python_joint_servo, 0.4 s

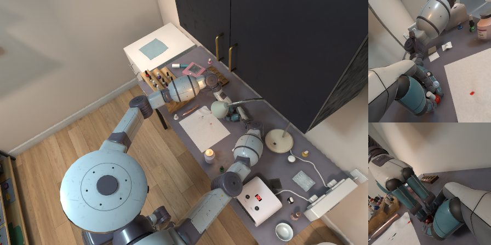R joints 93 -10 -70 21 132 -56 -22, 826 328 15, -58 68 -45, 76 65 -1, 12, tips 22 36 153, 23 80 155, 9 56 80. L joints 87 47 -53 71 98 -74 -62, 822 339 53, -1 1 -100, -27 96 1, 17, tips 21 -40 154, 34 -77 155, 9 -77 155. Torso joints 392. Base. Camera 316 -329 1339, 17 50 -85, 83 -54 -16
right.servo_j([1.625, -0.174, -1.219, 0.373, 2.311, -0.972, -0.388])
right.gripper.move(0.012)
right.move_thumb(0.022, 0.036, 0.153)
right.move_index(0.023, 0.080, 0.155)
right.move_middle(0.009, 0.056, 0.080)
left.servo_j([1.519, 0.829, -0.930, 1.242, 1.709, -1.297, -1.088])
left.gripper.move(0.017)
left.move_thumb(0.021, -0.040, 0.154)
left.move_index(0.034, -0.077, 0.155)
left.move_middle(0.009, -0.077, 0.155)
torso.move(0.392)
base.move(0.000, 0.000, 0.000)

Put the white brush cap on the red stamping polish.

right.servo_j([1.624, -0.177, -1.218, 0.365, 2.312, -0.975, -0.392])
right.gripper.move(0.000)
right.move_thumb(0.023, 0.043, 0.152)
right.move_index(0.024, 0.073, 0.153)
left.servo_j([1.439, 0.957, -0.950, 1.510, 1.416, -0.977, -0.345])
left.move_thumb(0.022, -0.040, 0.154)
left.move_index(0.034, -0.077, 0.154)
left.move_middle(0.009, -0.078, 0.154)
